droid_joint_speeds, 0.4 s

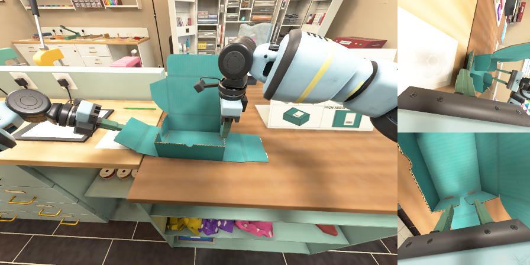R joints 136 22 -90 87 97 -93 -21, 557 -83 942, 8 0 -100, 100 -6 8, 49. L joints 117 66 -83 94 130 -54 20, 583 271 919, 28 -76 -58, -4 -61 79, 0. Torso joints 312. Base. Head 0 42. Camera 225 1 1220, 74 0 -67, 0 -100 0

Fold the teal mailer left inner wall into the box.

[0.00, 0.00, 0.00, 0.00, 0.00, 0.00, 0.00, 0.55, 0.09, -0.09, 0.01, 0.19, -0.17, 0.15, 0.37, 1.00, 0.000, 0.000, 0.000, 0.000, 0.00, 0.00]
